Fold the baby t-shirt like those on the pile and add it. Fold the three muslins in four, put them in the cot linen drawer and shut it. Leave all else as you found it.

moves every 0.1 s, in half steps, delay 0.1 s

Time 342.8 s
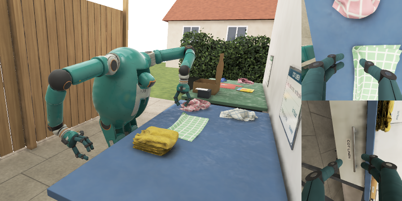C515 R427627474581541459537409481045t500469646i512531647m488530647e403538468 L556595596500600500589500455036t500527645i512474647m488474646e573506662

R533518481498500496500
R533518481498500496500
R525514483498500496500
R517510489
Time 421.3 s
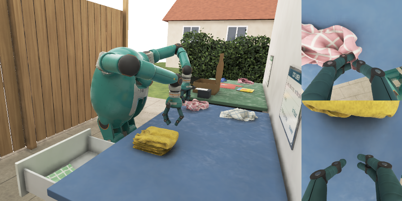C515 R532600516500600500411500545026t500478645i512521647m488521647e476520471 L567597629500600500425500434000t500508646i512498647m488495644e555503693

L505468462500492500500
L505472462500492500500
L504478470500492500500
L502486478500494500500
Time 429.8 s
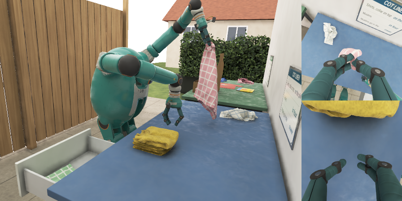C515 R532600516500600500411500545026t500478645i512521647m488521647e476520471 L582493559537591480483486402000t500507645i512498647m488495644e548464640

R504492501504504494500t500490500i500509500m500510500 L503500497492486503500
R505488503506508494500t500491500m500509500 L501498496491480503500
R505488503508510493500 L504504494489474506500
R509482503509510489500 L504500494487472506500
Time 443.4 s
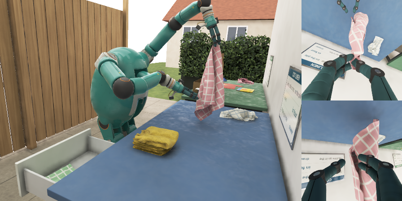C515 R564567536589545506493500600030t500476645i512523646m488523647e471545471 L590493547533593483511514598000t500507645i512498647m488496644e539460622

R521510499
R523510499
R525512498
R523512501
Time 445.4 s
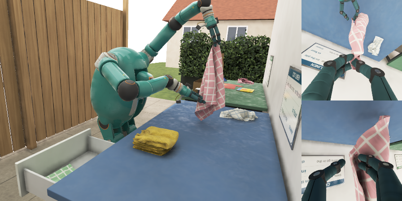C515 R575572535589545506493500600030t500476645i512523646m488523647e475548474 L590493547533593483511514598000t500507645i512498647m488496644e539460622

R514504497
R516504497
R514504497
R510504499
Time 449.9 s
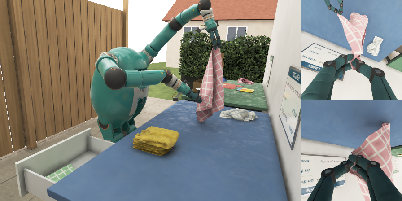C515 R567568522584553512484503599000t500498645i512500646m488503647e462534465 L591497549533593483511514598000t500507645i512498647m488496644e541460625

hold
hold
R499488496497496505500 L503504508501502502500
R496476489495488510500 L503508516503504503500
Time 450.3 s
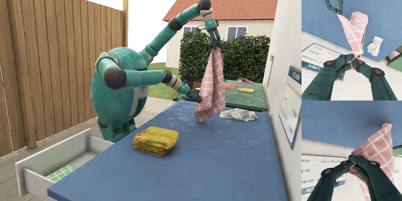C515 R567568522584553512484503599000t500498645i512500646m488503647e462534465 L591497549533593483512514598000t500507645i512498647m488496644e541460625

R492460484493482517500 L506512523504506507500
R491450480491478522500 L507518527507508508500
R490444478491476522500 L508520531509508508500
R490442478491474522500 L506522532508508506500
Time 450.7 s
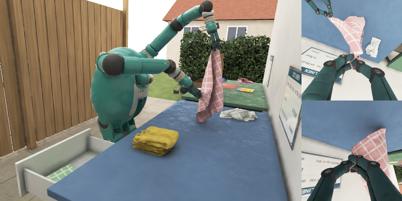C515 R566559517574565519470506595000t500498644i512500645m488503647e461520464 L592500555528595485516511598000t500507645i512498647m488496644e543461628

R491442480491474522500i500484491 L506522530506508506500
R490442482491474522500e512458511 L507522527507510508500
R490444484489474523500 L507524527507508508500
R490442484486474522500 L507526527507506508500
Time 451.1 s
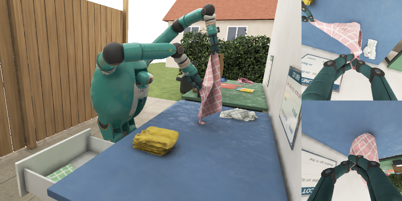C515 R563547513558577526452507587000t500498644i512499645m488503647e461508466 L593505561522597488523507597000t500507645i512498647m488496644e546463633

R490442484484476520500 L507526527507506508500
R492440484484476520500 L505526526505506509500
R492440484484476520500 L504530524505506509500
R493440485483478518500 L506530523505504509500
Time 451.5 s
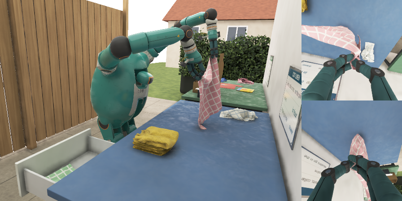C515 R561532508538589526433507574000t500498644i512499645m488503648e470500471 L594512568515599492527504596000t500507645i512498647m488496644e550466637

R493440485481478519500e537456536 L505530521507504508500
R493442485483478518500 L503530522507506508500
R494452489486482515500 L502526518504504507500
R496466493489488510500 L502520512502502506500
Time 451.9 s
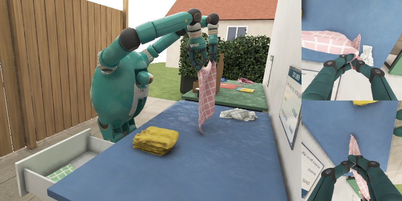C515 R559521505524595520423506563000t500499644i512499645m488503648e476493477 L595517572509599495530502595000t500507645i512498647m488496644e552468639

R496482495493492504500 L502510506
hold
hold
hold
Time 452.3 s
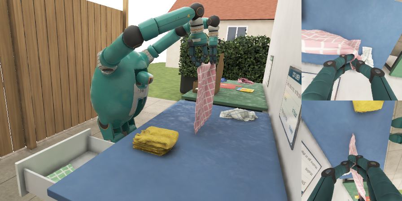C515 R558518505520597517419506559000t500499644i512499645m488503648e479490481 L595519573508600496531502595000t500507645i512498647m488496644e553469640

hold
hold
hold
hold
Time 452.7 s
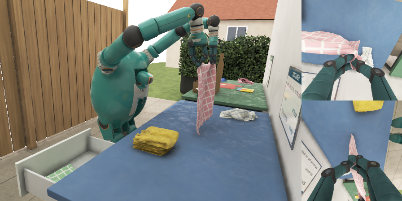C515 R558518505520597517419506559000t500499644i512499645m488503648e479490481 L595519573508600496531502595000t500507645i512498647m488496644e553469640

hold
hold
hold
hold
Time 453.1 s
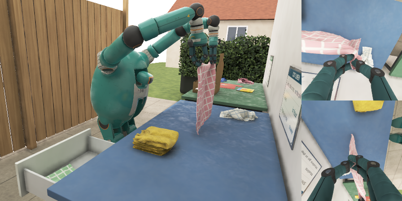C515 R558518505520597517420506559000t500499644i512499645m488503648e479490481 L595519573508600496531502595000t500507645i512498647m488496644e553469640

hold
hold
hold
hold
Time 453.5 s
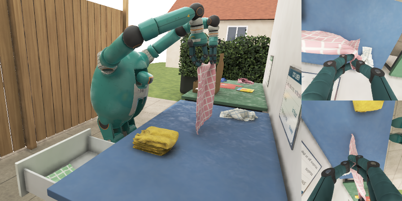C515 R558518505520597517420506559000t500499644i512499645m488503648e479490481 L595519573508600496531502595000t500507645i512498647m488496644e553469640

hold
hold
hold
hold
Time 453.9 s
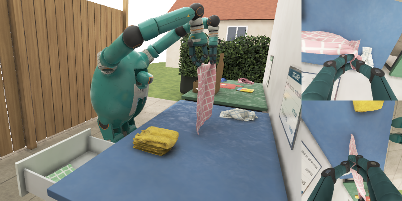C515 R558518505520596517420506559000t500499644i512499645m488503648e479490481 L595519573508600496531502595000t500507645i512498647m488496644e553469640

E499502
E493517
E482542
E471567
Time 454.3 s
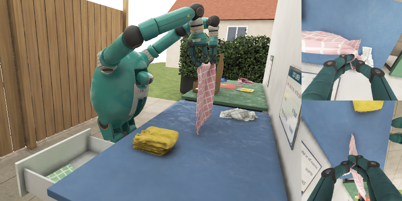C515 R558518505520596517420506559000t500499644i512499645m488503648e479490481 L595519573508600496531502595000t500507645i512498647m488496644e553469640

E468575
E475559
hold
hold
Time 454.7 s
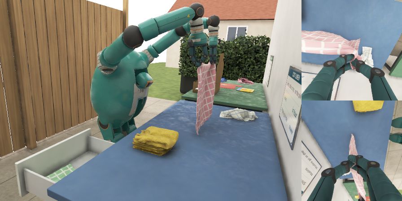C515 R558518505520596517420506559000t500499644i512499645m488503648e479490481 L595519573508600496531502595000t500507645i512498647m488496644e553469640

hold
hold
hold
hold
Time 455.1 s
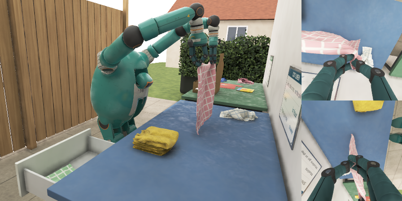C515 R558518505520597517420506559000t500499644i512499645m488503648e479490481 L595519573508600496531502595000t500507645i512498647m488496644e553469640

hold
hold
hold
R516496487497500499500 L513504486501502497500
R531492473492500497500 L528506472499504494500
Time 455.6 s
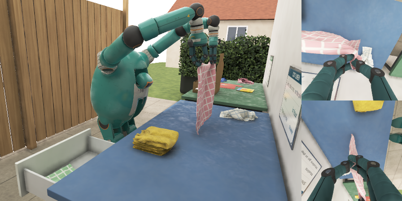C515 R559518504520597517420506559000t500499644i512499645m488503648e479490481 L596519573508600496531502595000t500507645i512498647m488496644e553469640

R543492458488500495500 L544512459497506490500
R550492452485500492500 L552514453496508488500
R548494453485500492500 L548516453496510488500
R542494458482498491500 L541516457495510487500
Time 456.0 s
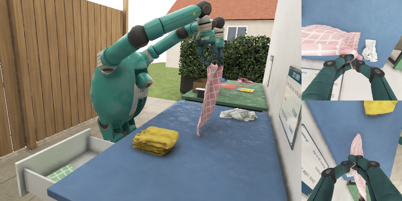C515 R570516494524597507420516558000t500499644i512499645m488503648e487489487 L607522562515599493537501593000t500507645i512498647m488496644e555475627

R533496467482498491500e511490517 L533518467495508487500
R523498475484500490500 L525518474494508488500e502506490
R514498484485500492500 L517522485495508489500
R507500492488500495500 L507522492497508490500
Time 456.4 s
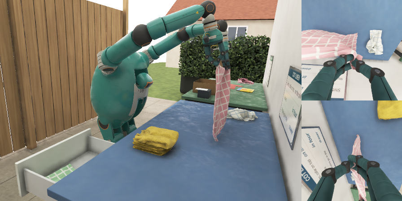C515 R576516488530595496421528554000t500500643i512499645m488503648e489488489 L612527556523596488542501591000t500507645i512498647m488496644e556477624

R500508500493500499500 L498522501500506496500
R493520504 L494524505501504502500
R488530506501500502500 L489530505502504504500
R485534506502500504500 L484532508504504503500
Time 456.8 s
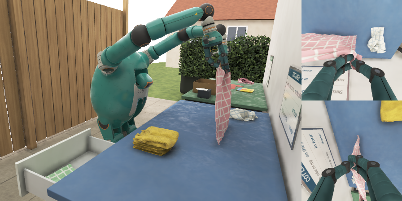C515 R575518488530595493421530553000t500500643i512499645m488503648e488488488 L612531557524596487545501589000t500507645i512498647m488496644e557477627

R481536507501500506500 L483532511505504504500
R480536510502498508500 L481534512503504505500
R476538515505498509500 L476540515504504507500
R472540515505498509500 L471542517506504508500
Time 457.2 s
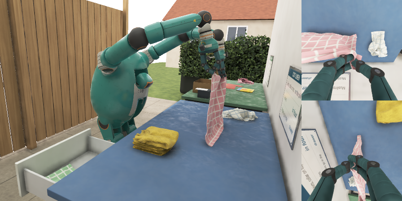C515 R571527490526596494419525553000t500500643i512499645m488503648e485492484 L607539559521597489548500588000t500507645i512498647m488496644e558478630

R466542517503498510500e482510482 L464546518506506508500
R463544519503498510500e479510481 L461550520505506509500
R459546521505498509500e478512480 L458552524505504509500
R457550522505498511500 L456554525505504509500
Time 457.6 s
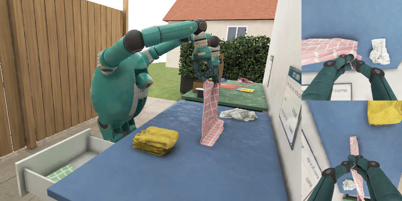C515 R563536494520598497417518552000t500500643i512499645m488503648e481495480 L599549563514599492552500586000t500507645i512498647m488496644e559479634

R454550524505498511500 L455552526505506509500
R452550525503498510500 L453552526506506508500
R452548525503498510500 L451552527505504506500
R452548525505498509500 L451550527504504507500
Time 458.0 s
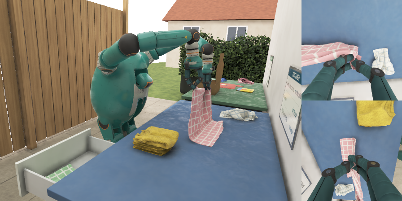C515 R551548501512599501415510551000t500500643i512499645m488503648e475499474 L587562570508600496555499584000t500507645i512498647m488496644e561480640

R452550525505498509500 L452548525505504509500
R452548525504498512500e483510489 L456546523505506509500
R454548524504498512500 L458542524506506508500
R456546525503498510500 L460538523505504506500e501502502
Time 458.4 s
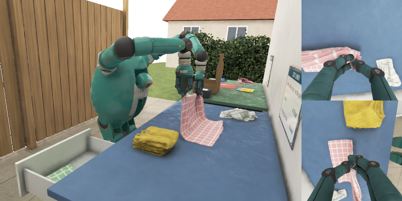C515 R540559506504600504414502550000t500500643i512499645m488503648e471502471 L577572575502600499558500581000t500507645i512498647m488496644e562482642

R456544523502498508500 L460534523502506504500e498498505
R456544523 L459532521501506502500
R454546524500498504500 L460532523501506502500
R454546524501498506500 L460530523501506502500
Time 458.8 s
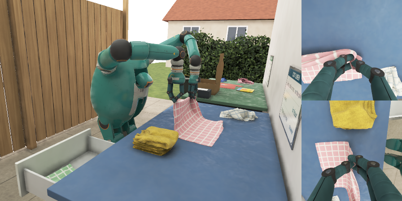C515 R530569512500600504413498549000t500500643i512499645m488503648e467506469 L568580580500600500561500579000t500507645i512498647m488496644e562481643

R454544524501498506500 L462528522500506500500
R453542526501498506500 L462526522500506500500
R452544525501498506500 L462526522
R454542524500498504500 L464524521500504500500
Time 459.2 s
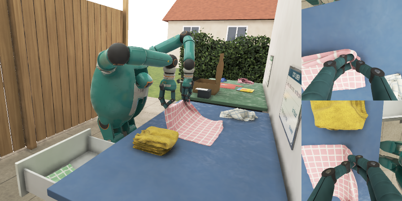C515 R519579517496600505412494548000t500500643i512498645m488503648e465509467 L559585585500600500564500577000t500507645i512498647m488496644e562481644

R456540525500500504500 L465524520500506500500
R457538522499500507500e501510497 L468524516500506500500
R459538521501498506500e502510499 L470522516501506502500
R464534521501498506500 L472520516501506502500
